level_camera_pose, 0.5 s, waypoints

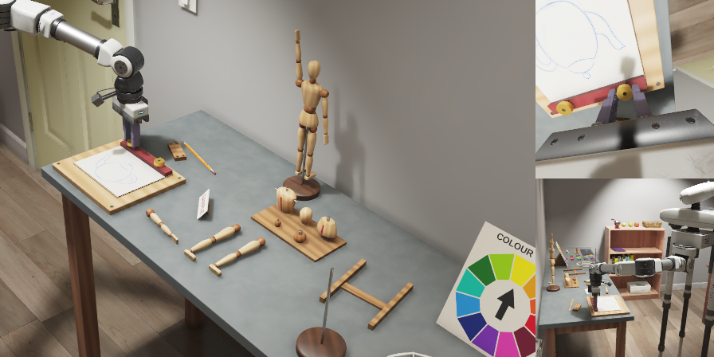R -301 1003 1712, 1 100 1, -62 0 78, 26. Base. Camera 1056, 3 54 84, 100 -6 0
R425751678501600501438500578026 B500500500

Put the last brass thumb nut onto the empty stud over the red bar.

R425751678500600501506499600041
